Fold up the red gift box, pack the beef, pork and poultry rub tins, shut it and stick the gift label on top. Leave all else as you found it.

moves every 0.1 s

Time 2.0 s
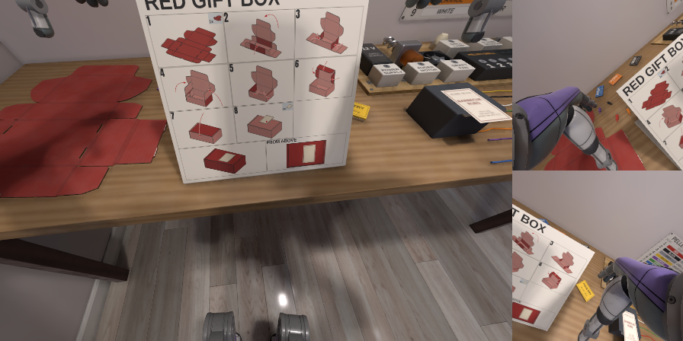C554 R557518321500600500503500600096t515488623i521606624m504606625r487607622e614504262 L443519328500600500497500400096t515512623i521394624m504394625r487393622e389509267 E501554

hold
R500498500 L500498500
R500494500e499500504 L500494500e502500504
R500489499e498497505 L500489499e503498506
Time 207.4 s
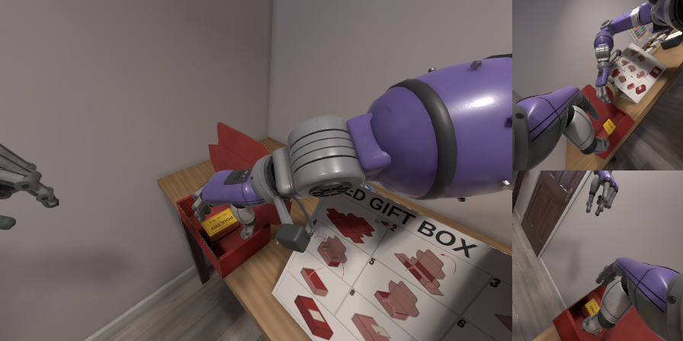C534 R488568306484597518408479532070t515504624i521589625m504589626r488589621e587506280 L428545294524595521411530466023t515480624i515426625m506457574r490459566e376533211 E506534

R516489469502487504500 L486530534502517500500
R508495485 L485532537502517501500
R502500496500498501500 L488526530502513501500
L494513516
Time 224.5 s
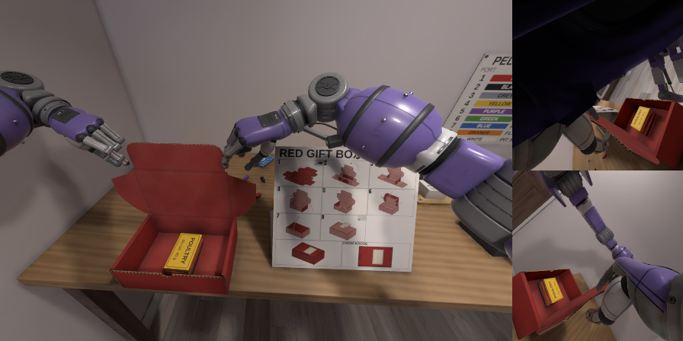C534 R492556338451586516418462457025t515519624i515574625m507543575r490540566e579539289 L424556341550586511423538552024t515480624i515426625m506457574r490459566e398532283 E506534

Re492521501
R499502500e491520501 L500502500
R499512500e495519499 L500511500e499501499
R500522499500501499500 L500521499
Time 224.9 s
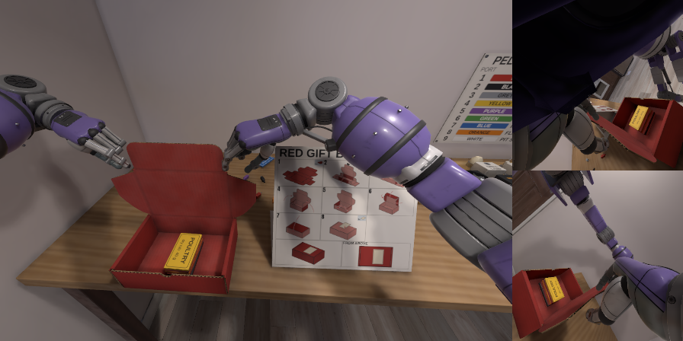C534 R491559338452586516418462457025t515519624i515574625m507543575r490540566e576548290 L424559341550586511423538552024t515480624i515426625m506457574r490459566e398533283 E506534

R500526499499505499500 L500525499499496501500
R500522499497509498500 L500523499497491502500
R500516498495513498500 L500516498495486502500
R500510497495517498500 L500509497495483502500
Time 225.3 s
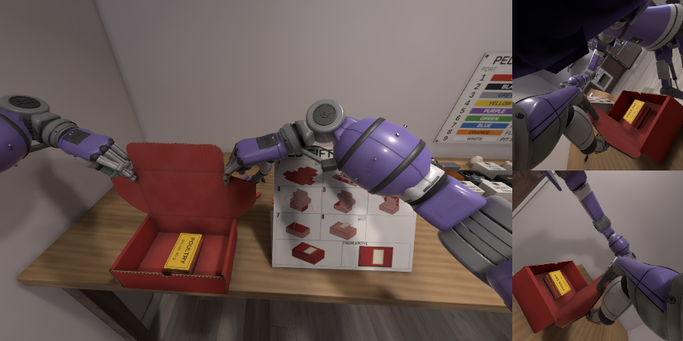C534 R492567337457588518412462472025t515519624i515574625m507543575r490540566e580553287 L424567341545588513415538538024t515480624i515426625m506457574r490459566e393536277 E506534

R500504496496518499500 L500503496496482501500
R499502495497518500500 L500502495497482500500
R499501495497518501500e518494491 L500500495498482500500
R499500495498519501500e518490492 L500500494498481499500
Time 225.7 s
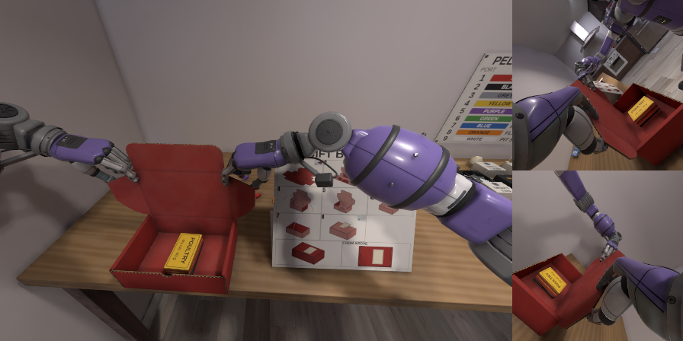C534 R492568335463589525407462498025t514519624i516575625m507543575r490540566e587552283 L424568339540589521408538513024t514480624i515426625m506457574r490459566e385537265 E506534

R499500495498519501500t501501500i499499500 L501500494498481499500
R498500495498519501500 L501500494498481499500
R498500495498519501500 L501500495498481499500
R498500495498518502500t503500501i499498500 L501500495498481498500t503501501
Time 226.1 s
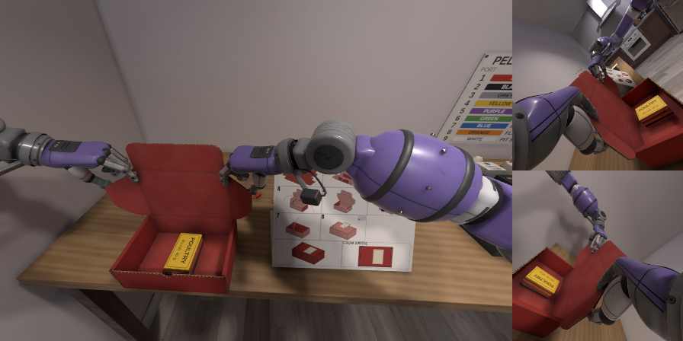C534 R491568333470590532411461524024t513520624i515575625m507543575r490540566e592548281 L425568337534590528409539487024t513480624i515426625m506457574r490459566e379536253 E506534

R497500496498519502500i499498500 L502500495498480498500
R496500496498520502500t503499501 L502500496498480499500
R496500496498520501500t503499500 L502500496498481499500t503501500
R496500496499519502500t503499500i499500500 L503500496499481498500i499499501
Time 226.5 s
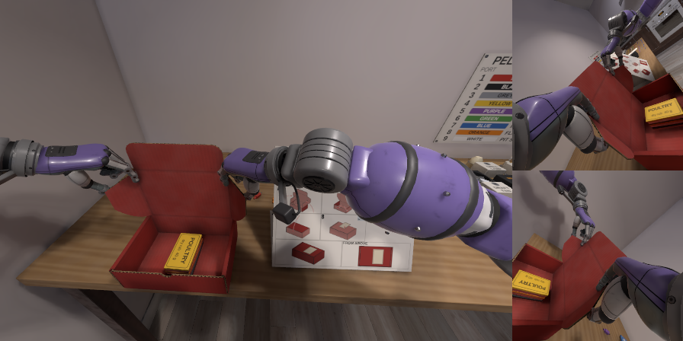C534 R490568332477590537422460548023t514520625i515573625m507543575r490540566e591551282 L425568335527590534417539461024t514480625i516427625m506457574r490459566e376534242 E506534

R496500497499519503500t504499500e487509505 L503500496499482497500t504501500
R496500497499519504500 L504500495498481497500
R495500497499518504500i499501500 L504501496498482496500
R495501497498518505500t503499500 L505501496498482494500
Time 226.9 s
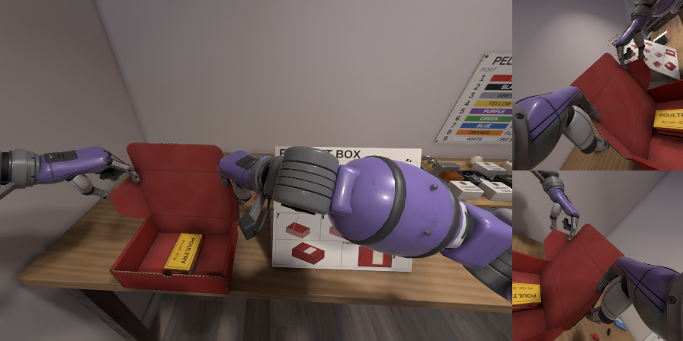C534 R488568331482590541440457568023t515520625i515573625m507543575r490540566e585555284 L427568334522590538433542439024t515481625i515426626m506457574r490459566e375532234 E506534

R495501497499518506500 L504501497498483493500e498500487
R495501497499518507500 L505501497499483493500i499499499e500498489
R494501498500517507500t503498500i499502500 L505501497499482493500t503500500e500495490
R494501498500517507500i500502500 L506501497499483493500e500495493
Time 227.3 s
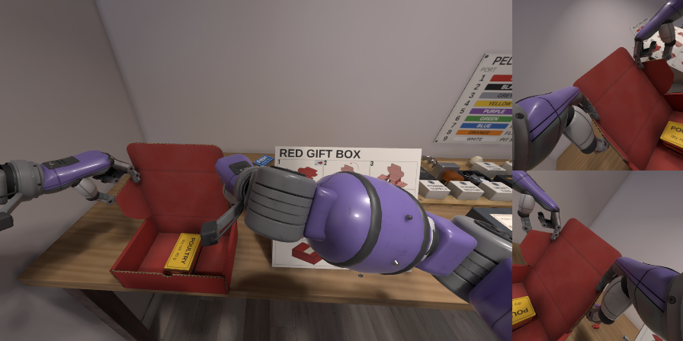C534 R486568330484588544463453580023t515520624i515573625m507543575r490540566e576561286 L429568333520589542454546424024t515480624i515426625m506457574r490459566e375530229 E506534

R494502498501517507500 L506501497500484492500e500502495
R494502499501516507500i500503500 L506501498500484492500e500504497
R493502499502516506500 L506501498501484493500e500507500
R493502499502517506500 L506501499501483493500t503501500
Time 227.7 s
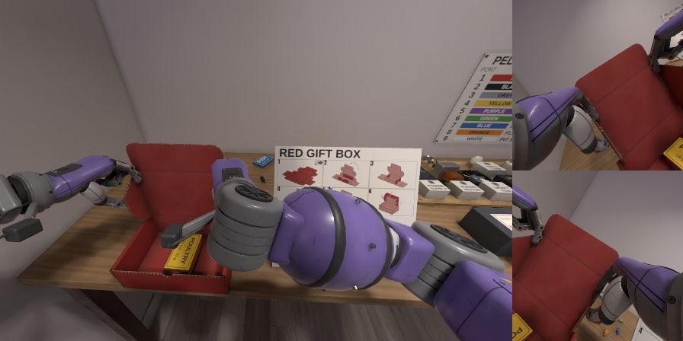C534 R484568329486586550488449585024t515519624i515573625m507543575r490540566e566565287 L431568332519586547477551417024t515480624i515425625m506457574r490459566e375532227 E506534

R492501499502517506500 L506500500502482493500
R492501500503517506500i499503500 L507501500503482493500i500501500
R494501500503512504500i499503500 L505500500502487495500
R497501500501505501500 L502499500501494498500
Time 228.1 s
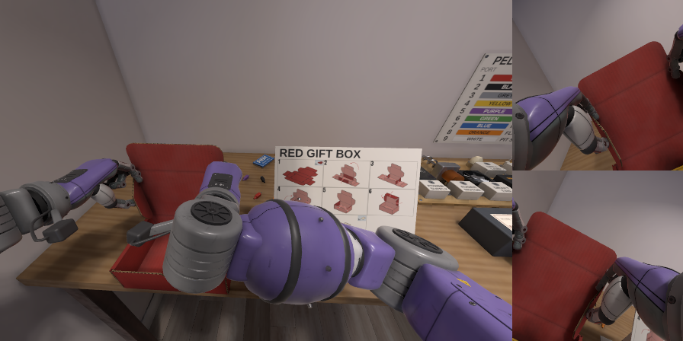C534 R481568329490583555510446583024t515519624i515574625m507543575r490540566e555568288 L433568332516583553499554416024t515480624i515426625m506457574r490459566e375534229 E506534

R501500500499496498500e506495502 L498499501499503502500t502501500
R505499501498488495500 L495499501498512505500
R507498501497483494500t503499500 L493498501498516507500
R508497501497482493500 L492497501498518507500
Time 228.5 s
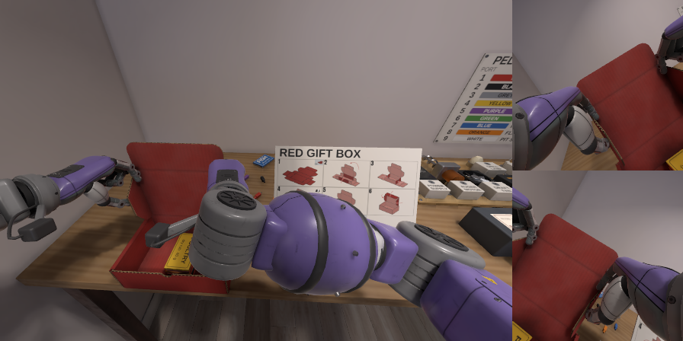C534 R483568329487585550491448585026t516518624i515575625m507543575r490540566e562566288 L432568332518586548481551416025t516481624i515426625m506457574r490459566e375533227 E506534

R507496501498482493500t500502500i500499500 L493496502498518507500
R506496501498483494500t499508499i501493499m499500498r500500498 L493496503499517506500i500500501e500494501
R506495502498483494500t500514498i502487498m500500497r500500497 L494495503500516507500
R506494502499484493500t501516497i502485497m500500497e524484498 L494494503501516507500t501499500
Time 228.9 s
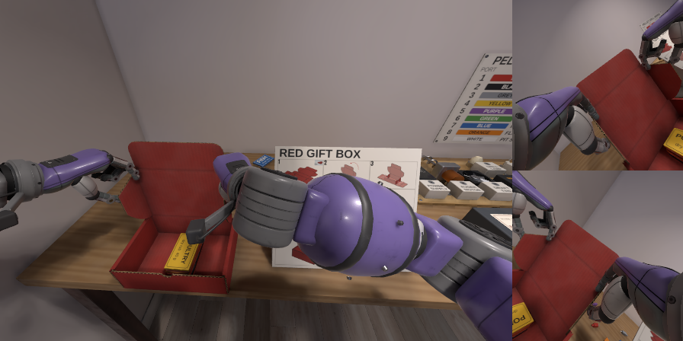C534 R486566330484588544464453581014t515526623i516568624m506543572r490540564e573562287 L429566333521588542456547424025t516482624i515426626m506457574r490459566e375530228 E506534

R506491502500484493500t501506499i501494499m500500497r500500497e522481498 L495491503500516507500t500499500
R505484502500485494500t500499500i499501500m500500497r500500497 L496483503500516506500t500498500i500500499
R504475502500488495500t500495501i499504501m500500497 L497475501501514505500
R503469501500491497500t501495501i499505501m500500497r500501497 L498469500501509504500t500498500i500500499
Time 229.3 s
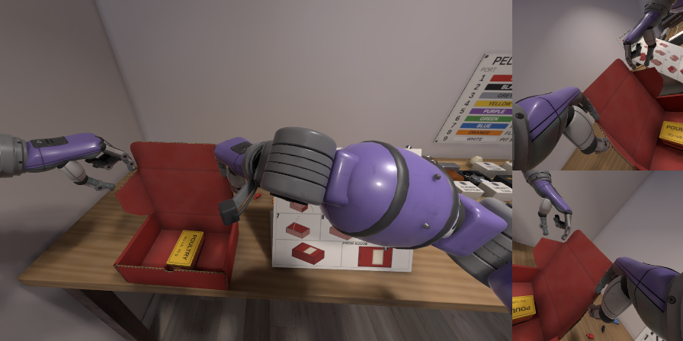C534 R488558330483589541445457571014t515526623i516567624m506543569r490540561e580553287 L427558334522590539437543435024t516480624i515426625m506457574r490459566e375531231 E506534

R502473500500495498500t500494501i499506501m500500502r500500505 L499473500500505502500t499499500
R501486500t500494501i499506501m500500506 L500486500t499500500
hold
Rm500500502
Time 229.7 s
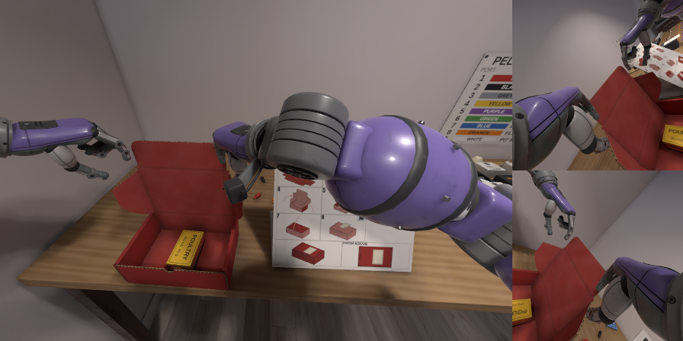C534 R488553330483590541442457570023t515520624i515574625m507543574r490540566e581548288 L427553334522590538435542437023t515480624i515426625m506457574r490459566e375531233 E506534

Rm500501501
R502495498t500496500i500504500 L502501496500503502500
R506486493499502501500 L505503489499510505500
R508480492499505501500 L508505483498515507500
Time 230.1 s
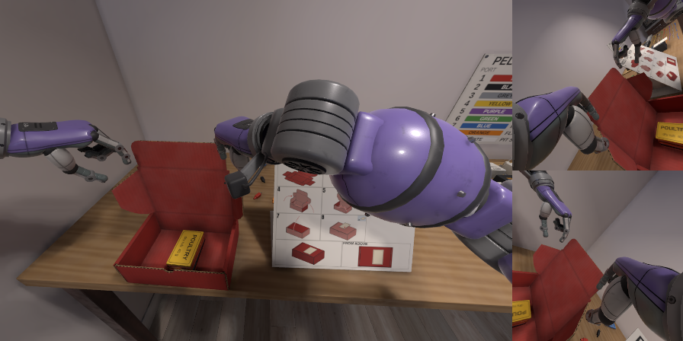C534 R490549328483590541444457571029t515517625i515577625m507544574r490540566e581547288 L428554330521591535427539443023t515480624i515426625m506457574r490459566e375531233 E506534

R506484496498509501500 L509505480497517508500
R503488502498511501500e491486506 L509506480497517508500
R501491504498512501500 L509506480497517508500
R502493505498512501500 L511508480497517508500
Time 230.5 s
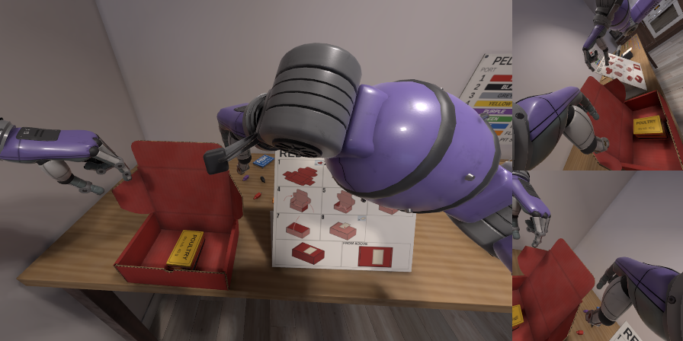C534 R491544329488591540457459580030t515516625i515578625m507544574r490540566e578542290 L432556322518595527412527462023t515480624i515426625m506457574r490459566e375531235 E506534

R502494505498512501500 L514511478497517509500
R501494505498512501500 L519519476498517509500
R501494505498512501500 L524528474499515509500
R501495505498511501500 L527534473499513508500
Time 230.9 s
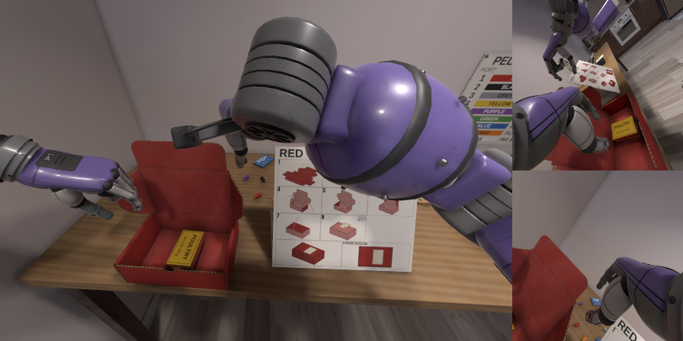C534 R492542331493592539472461588030t515516625i515578625m507544574r490540566e572539292 L440566311510597522402514483023t515480624i515426625m506457574r490459566e375532236 E506534

R501495505498511501500 L528536473500513508500
R500495505498512501500e487487504 L530537472500514508500
R500494505498512501500e490480503 L529536473500513507500
R499494506497511501500e491477502 L524538477500511506500
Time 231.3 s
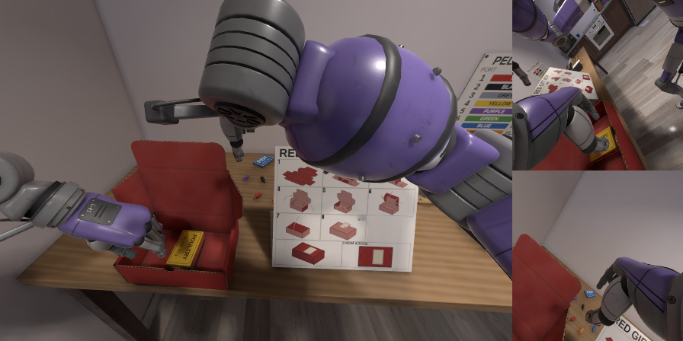C534 R492540333498593537489463592030t515516625i515578625m507544574r490540566e567533294 L452582299503598521400503503023t515480624i515426625m506457574r490459566e376533240 E506534

R497494506497511501500e489475501 L515541486501507504500
R494494508497511501500e485477501 L507542496501503502500
R489495511496511501500e480478501 L502541501
R483496514495508501500e477476501 L501535506
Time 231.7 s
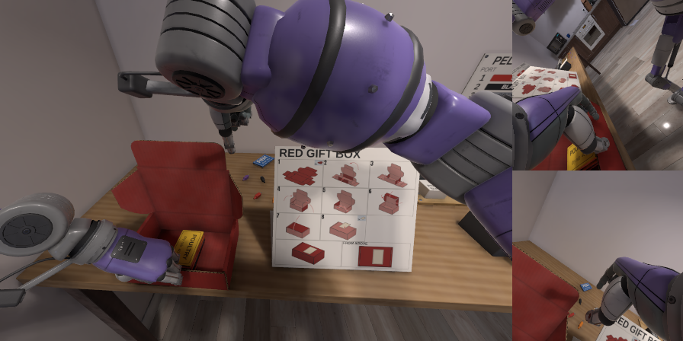C534 R489538337502595531504469595030t515516625i515578625m507544574r490540566e561523294 L455599298501598521400500507023t515480624i515426625m506457574r490459566e377537244 E506534

R476496516496504501500e476474498 L500523513
R472497517496502501500e470483499 L501512517500500500500
R470499517495501501500e467491499 L501505518
R470499517495499501500e469486496 L501501519
